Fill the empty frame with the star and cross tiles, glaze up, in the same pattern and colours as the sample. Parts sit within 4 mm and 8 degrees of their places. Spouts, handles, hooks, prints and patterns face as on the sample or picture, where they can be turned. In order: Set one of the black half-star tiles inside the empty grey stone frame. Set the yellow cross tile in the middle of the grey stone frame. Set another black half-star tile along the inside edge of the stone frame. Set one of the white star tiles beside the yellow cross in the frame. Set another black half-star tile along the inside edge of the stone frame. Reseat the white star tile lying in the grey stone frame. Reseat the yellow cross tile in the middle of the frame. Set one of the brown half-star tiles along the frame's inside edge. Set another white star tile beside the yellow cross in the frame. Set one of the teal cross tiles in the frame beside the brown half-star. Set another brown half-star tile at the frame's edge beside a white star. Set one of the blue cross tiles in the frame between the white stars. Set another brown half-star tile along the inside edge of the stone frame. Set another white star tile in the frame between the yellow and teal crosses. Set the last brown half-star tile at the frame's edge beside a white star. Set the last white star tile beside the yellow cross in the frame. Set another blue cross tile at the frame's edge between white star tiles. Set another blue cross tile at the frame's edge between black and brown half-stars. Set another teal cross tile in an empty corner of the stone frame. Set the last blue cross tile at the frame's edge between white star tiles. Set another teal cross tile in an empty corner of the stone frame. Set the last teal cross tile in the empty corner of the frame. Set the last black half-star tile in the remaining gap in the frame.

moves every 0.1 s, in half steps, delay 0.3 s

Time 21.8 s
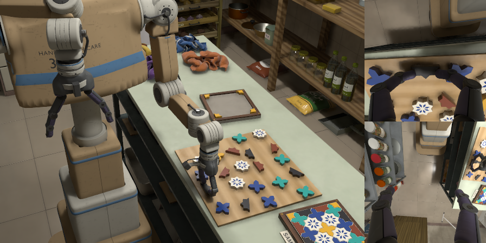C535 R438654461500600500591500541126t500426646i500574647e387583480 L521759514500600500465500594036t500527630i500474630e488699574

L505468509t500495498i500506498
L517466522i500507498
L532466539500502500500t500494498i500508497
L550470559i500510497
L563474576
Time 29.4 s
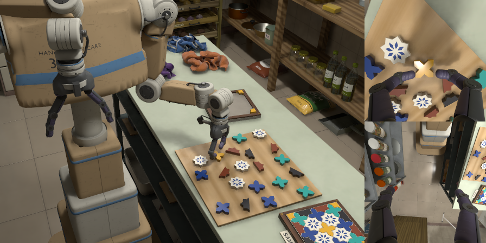C535 R438654461500600500591500541126t500426646i500574647e387583480 L533756557500600501547499588038t500528630i500473630e472700584

hold
hold
hold
L498502501
L498508501500498500500t500494500i500505500
L499506502
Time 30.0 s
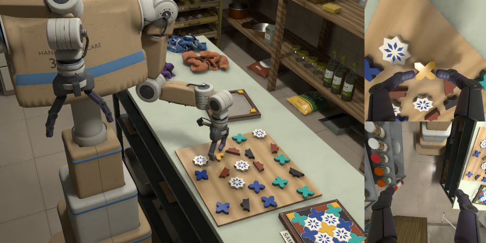C535 R438654461500600500591500541126t500426646i500574647e387583480 L533758557500600500547500588038t500528630i500473630e472700584

L499502502
Lt500498500i500505500
Lt500499500i500505500
Lt500503500i500501500
L498496501t500500499i500503499
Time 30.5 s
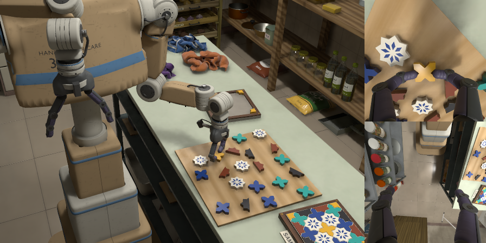C535 R438654461500600500591500541126t500426646i500574647e387583480 L533760557500600500546500589028t500522630i500478630e472700585

L498490501t500498498i500505497
L498484501t500494498i500509496
L499476504t500496499i500506498
L505468509t500497500i500504499
L517464522t500497499
L530464540500502500500
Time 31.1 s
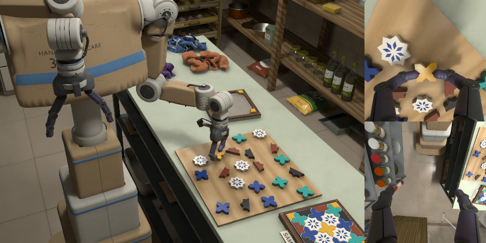C535 R438654461500600500591500541126t500426646i500574647e387583480 L533758557500600500546500589027t500523630i500480630e472700584

L544470561i500505498
L557474580t500496498i500506497
L560480589502502499500i500507497
L557486592501504498500t500495498i500508497
L548492592t500494497i500509496
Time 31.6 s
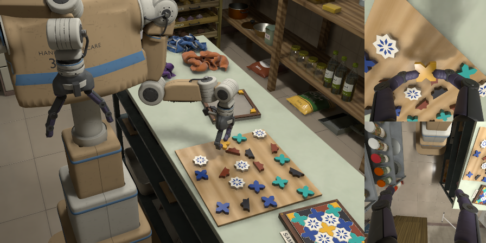C535 R438654461500600500591500541126t500426646i500574647e387583480 L540750566500600500547500588027t500523630i500480631e475700578

L543494596502502499500
L533496597502502499500
L523496599502502499500
L515496600
L506496602502502499500
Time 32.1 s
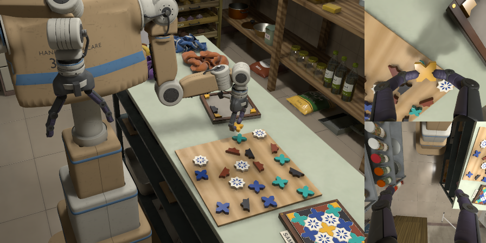C535 R438654461500600500591500541126t500426646i500574647e387583479 L554748590500600499549501587027t500523630i500480631e489700579

L497496602
L489496603502502499500
L482496607502504499500
L479498603
L479508589
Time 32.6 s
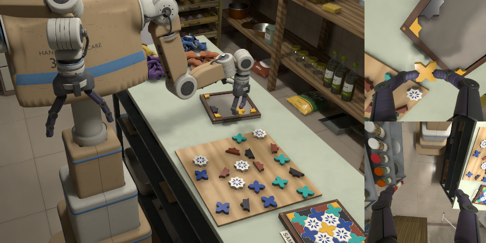C535 R438654461500600500591500541126t500426646i500574647e387583479 L558748618500600499550501586027t500523630i500480631e500698587

L480516570502502499500
L486518547
L491518527
L493512512
L495508505t500496498i500507497
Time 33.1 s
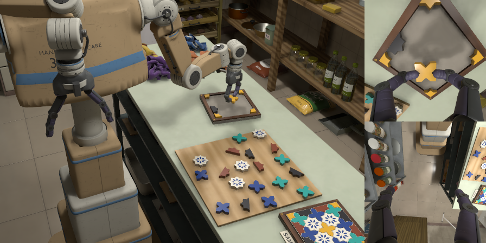C535 R438654461500600500591500541126t500426646i500574647e387583479 L554750643500600499552501585027t500523630i500480631e503696599

L498504501t500497498i500504498
L498502501
hold
hold
hold
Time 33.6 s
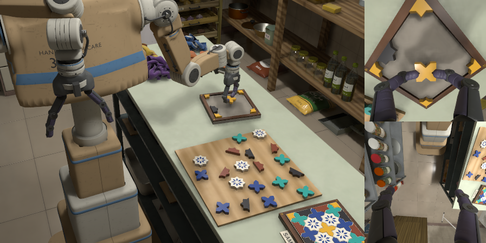C535 R438654461500600500591500541126t500426646i500574647e387583479 L553754646500600500553500585027t500523630i500480631e503695602

L498502499
L497508497
L498512499
L498512501
L498510501
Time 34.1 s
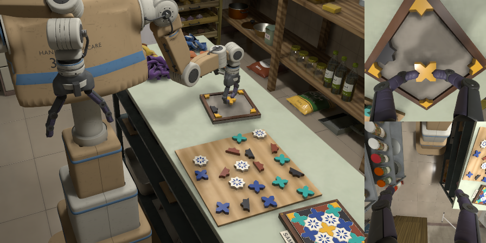C535 R438654461500600500591500541126t500426646i500574647e387583479 L553755646500600500553500585027t500523630i500480631e502695603

L498506501
hold
hold
L496498501500502500500t500498499i500503499
L496500501t500499500i500501500
